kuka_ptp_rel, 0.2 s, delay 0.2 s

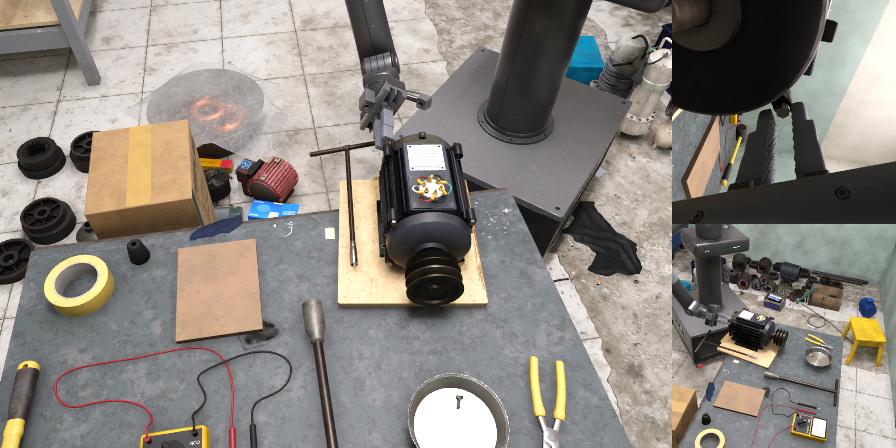R joints 62 94 18 104 -92 -70 48, 509 -98 159, 82 57 0, -24 35 90, 15. Camera 1180 293 871, -50 -38 -78, -59 81 -1

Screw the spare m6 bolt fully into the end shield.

PTP_REL {A1 0.06, A2 -0.14, A3 -0.02, A4 0.28, A5 0.00, A6 0.06, A7 -18.37}
